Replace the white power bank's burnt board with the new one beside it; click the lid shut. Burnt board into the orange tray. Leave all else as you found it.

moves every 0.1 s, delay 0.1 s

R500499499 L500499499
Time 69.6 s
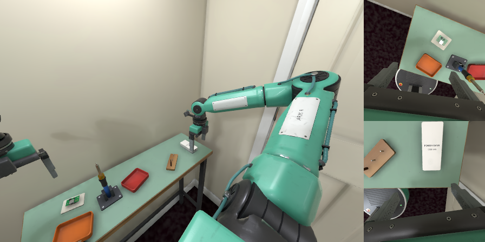C527 R521608392500600500559500580110e598524346 L396581306500600501560499580110e371540217 E447527

R500496499 L500496499
R501489499e499492501 L500490498e500491501
R501480498e499483501 L501482498e500483501
R500476498e499480502 L501476498e501479502
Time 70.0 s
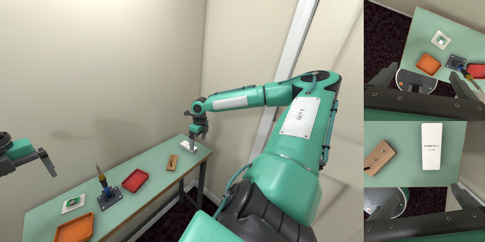C527 R522608392500600500559500580110e598525345 L396580306500600501560500580110e371541217 E447527

R500477498e499482502 L500477499e501480502
R500480499e499483502 L500480499e500482502
R500486499e499486504 L500487499e499486501
hold
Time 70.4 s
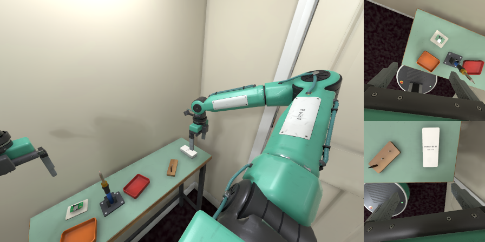C527 R521607392500600500559500580110e598525345 L396580306500600501560499580110e371541217 E447527

hold
hold
hold
L501498498
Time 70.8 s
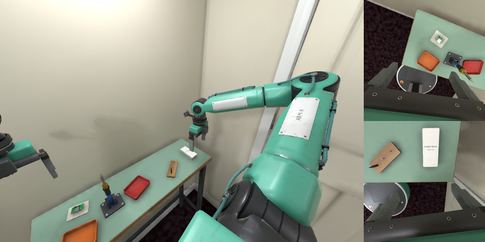C527 R521609392500600500559500580110e598525346 L396581306500600501560499580110e371541217 E447527

B500500498
B500500492
R501499499 B499499481
B499498470
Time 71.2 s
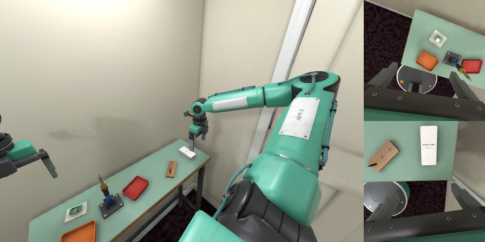C527 R521609392500600500559500580110e597525347 L396581306500600501560499580110e371541216 E447527

B498497460
B498497450
B497497442
B497497435
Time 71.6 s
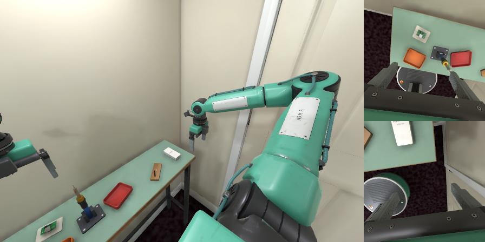C527 R522609392500600500559500580110e595525348 L396581306500600501560499580110e371540214 E447527

B497496429
B497496425
B497496424
B497496424
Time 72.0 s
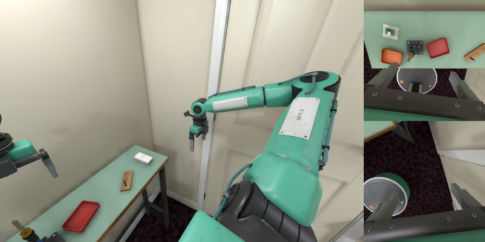C527 R522609392500600500559500580110e594524348 L396581306500600500560500580110e371540213 E447527

B496496424
B496496427
B497497432
B498497439
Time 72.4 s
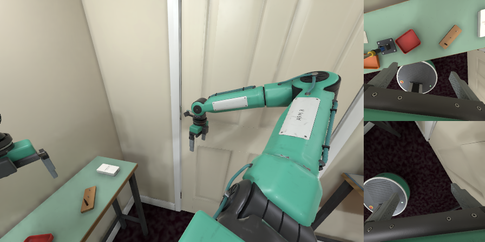C527 R521609392499600500559500580110e594524348 L396581306500600500560500580110e370541213 E447527

B498497446
B498497455
B498498464
B499499475
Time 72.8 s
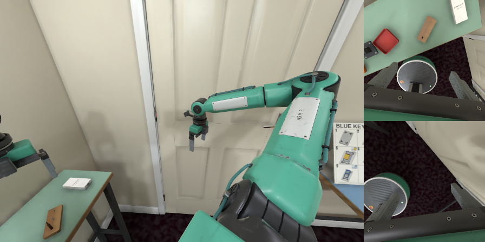C527 R521609392500600500559500580110e596525347 L396581306500600500560500580110e370541215 E447527

B500499486
hold
hold
hold
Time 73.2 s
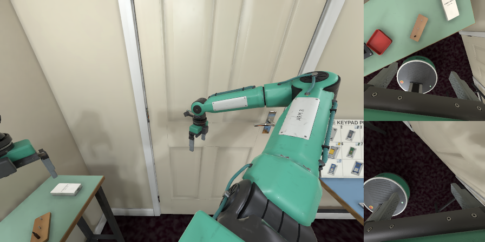C527 R521609392500600500559500580110e598525346 L396581306500600501560500580110e371541217 E447527

hold
E501500
E512503
E536507
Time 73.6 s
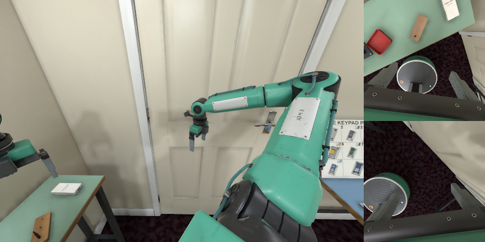C527 R522609392500600500560500580110e598525346 L397581307500600501560499580110e370541218 E447527

E567514
E598520
E624525
E643529
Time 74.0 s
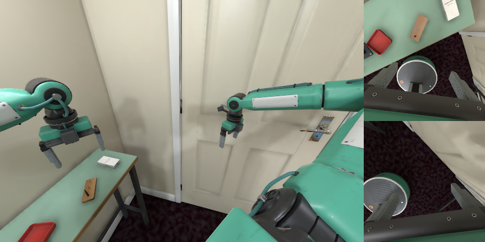C531 R570607378500600500581500559110e629523311 L425580335500600501581499558110e374539257 E465531

E654532
E655532
E647530
E629526
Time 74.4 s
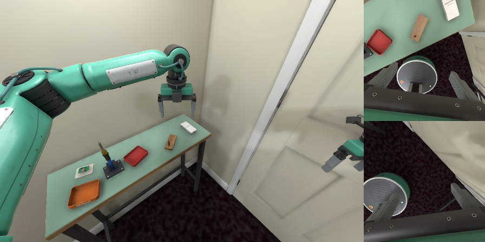C539 R648604305500600500600500497110e653520216 L507577360501600500600499496110e419536330 E503538

E604521
E572515
hold
hold
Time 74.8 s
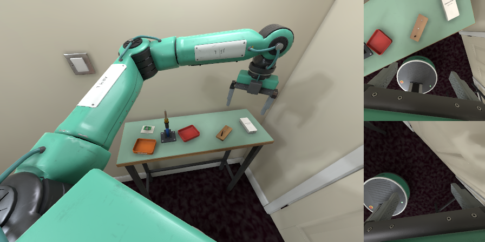C544 R666602236500600500589500454110e634518154 L562575346501600500589499454110e470534357 E528544

hold
hold
hold
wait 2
L503504503500497500460
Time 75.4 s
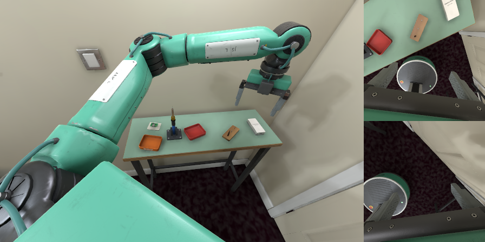C544 R667602231500600500587500451110e631518149 L566575344501600500587499451110e474534358 E530544

L509510508500494500460
L517519513500491500462
L522525517500488500500
L526530520500486500500
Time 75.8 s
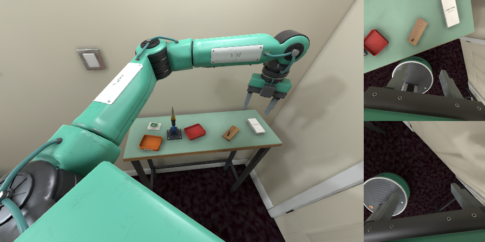C544 R667602231500600500587500451110e631518149 L572581348500600500592500460066e478537357 E530544

L529533521501484500500
L529535522501484500500
L529536522500484499500
L528537522500484499500
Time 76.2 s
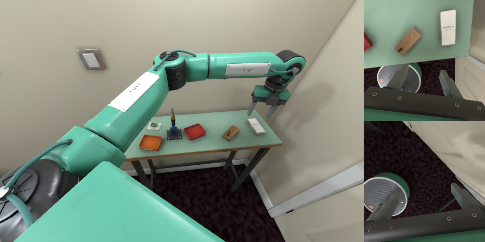C544 R666602231500600500587500451110e631518149 L585596358499600499599500483066e490544354 E530544

L527538520501485499500
L526535519501486500500
L523531517501487500500
L516523512501491499500
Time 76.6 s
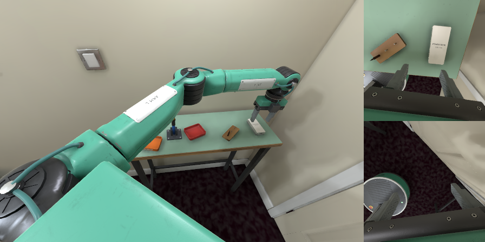C544 R666602231500600500587500451110e631518149 L597613367499600499600501506066e504554347 E530544

L509514507501495499500
L503505503501497499500
hold
hold
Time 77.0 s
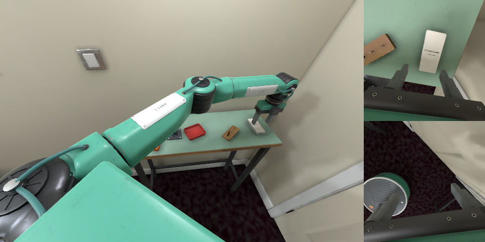C544 R666602231500600500587500451110e631518149 L601618370500600500599500514066e512559341 E530544

hold
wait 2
L498498499
hold
hold
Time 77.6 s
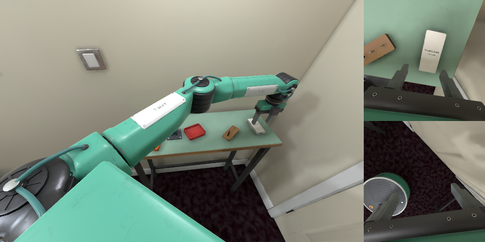C544 R666602231500600500587500451110e631518149 L601618370500600500599500513066e511559341 E530544

hold
R495501505502499499460 L500505499
R491504512505498499460 L503512498500501500500
R484508522510497498468 L506522497
R478512531514495498500 L507528497500501500500
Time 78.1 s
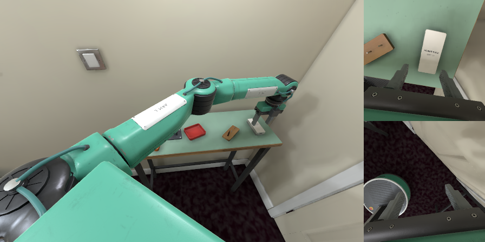C544 R665603233501600504588501453076e631519149 L602621370500600500599500513066e513560340 E530544

R474514537516494497500 L504524497
R472514540517494497500 L500515499500500500472
R470514541518494497500 L497507499
R470514541518494497500
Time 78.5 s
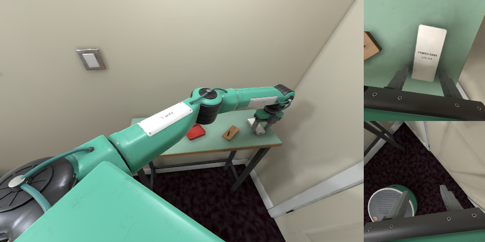C544 R654610249503596527592508461066e634526148 L604631369500600500599500512054e517566336 E530544

R470514541518494497500
R471514540518494497500
R470514540518494496500
R469513541518494496500 L499498500
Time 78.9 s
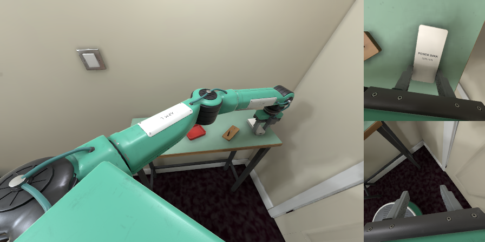C544 R642616267503585552595513473066e640537151 L604632369500600500599501512047e517566336 E530544

R468513540518494497500 L498493499
R468512540518494497500 L496487496
R467511539518493497500 L489482485
R467511539518493496500 L482481473500499500500
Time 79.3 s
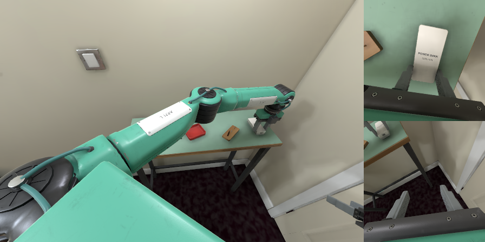C544 R628622285501568573598514485066e646559157 L604629368500600500599500512047e516565337 E530544

R466512539518494496500 L476487464500498500500
R466511538518494497500 L473493458500497500500
R467511538518494497500 L472499456
R466510538518494496500 L473502458499498500500
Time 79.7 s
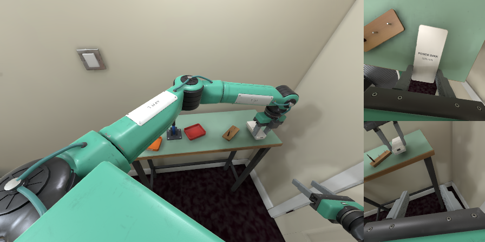C544 R615627300496549587599512497066e646587166 L597625356500600500599500514047e502560348 E530544

R465511537518494496500 L480510469499498500500
R466510537518494496500 L488517481
R467510535517495497500 L494515490
R470509531515495497500 L497509497
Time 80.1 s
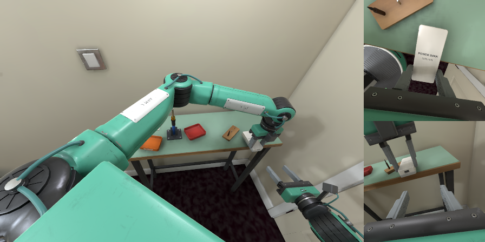C544 R599633319488521597599506511066e633619177 L587629340500600500599500517047e495562352 E530544

R477506522511496498500
R485503513507498499500 L499500499
R493501506
hold
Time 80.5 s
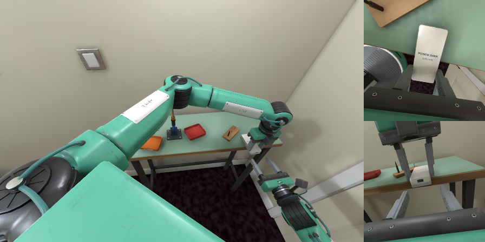C544 R589636329483504599599500517066e619635184 L587632339500600499599500517047e495563352 E530544

hold
hold
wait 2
R499498499
R498498499
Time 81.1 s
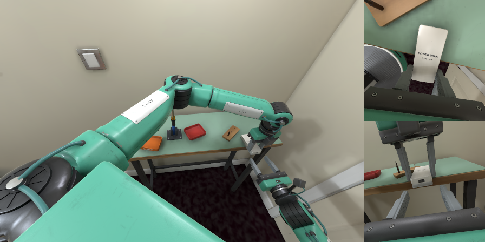C544 R589636330483503599599500517066e618636185 L587632339500600499599500517047e495563352 E530544

R498498499
hold
hold
hold
R497500507
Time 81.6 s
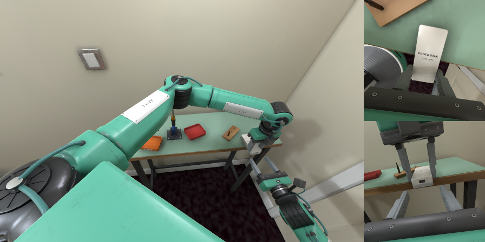C544 R588636329483503599599500517066e618636185 L587632339500600499599500517047e495563352 E530544

R495500516500500499500
R494500526
R494500532
R494500526
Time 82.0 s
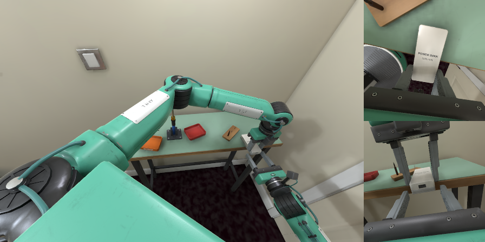C544 R587636338483504599599500517066e618637192 L587632339500600500599500517047e495563352 E530544

R496500515
R498499506
hold
hold
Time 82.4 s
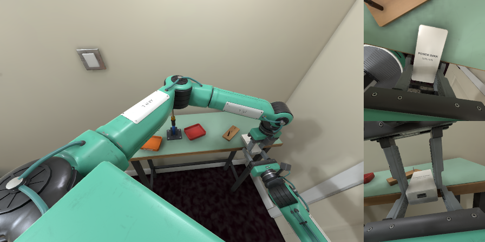C544 R585636344483503599599500517066e617639200 L587632339500600500599500517047e495563352 E530544

R499499499500500500472
hold
hold
R499499500
